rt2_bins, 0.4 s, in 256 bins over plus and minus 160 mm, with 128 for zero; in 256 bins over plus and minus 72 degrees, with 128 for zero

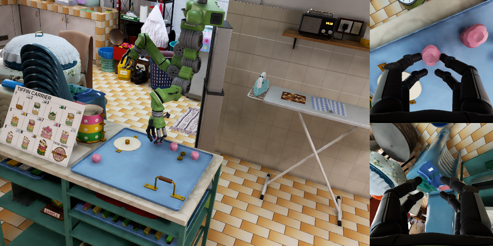R 516 -265 992, 52 -9 -85, -39 86 -33, 35, tips 18 -26 147, 18 25 146, -18 25 146, -18 -26 146. L 225 549 865, -2 -2 -100, -71 71 0, 33, tips 18 23 147, 18 -26 147, -18 -15 145, -18 15 145. Base. Camera 189 2063 1761, -6 -89 -46, -99 1 11

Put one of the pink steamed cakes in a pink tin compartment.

0 128 128 128 128 128 128 183 128 128 128 128 128 128 128 128 128 128 128 128 180 120 178 128 128 120 220 128 128 128 128 128 128 128 128 128 128 128 128 128 128 128
